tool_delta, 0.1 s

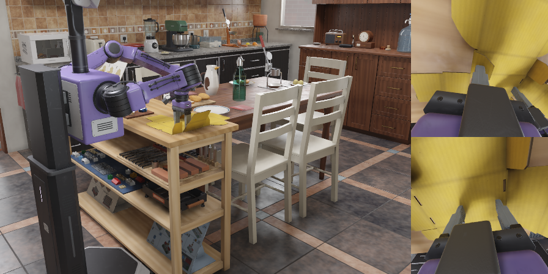R -117 556 1860, 0 100 0, 67 0 -74, 72. L -128 538 2009, 15 98 -16, 65 -22 -72, 0. Base. Camera 571, 0 32 95, 100 1 0

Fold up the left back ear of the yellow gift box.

R500500507500500500501 L501516519518500500501 B500500500
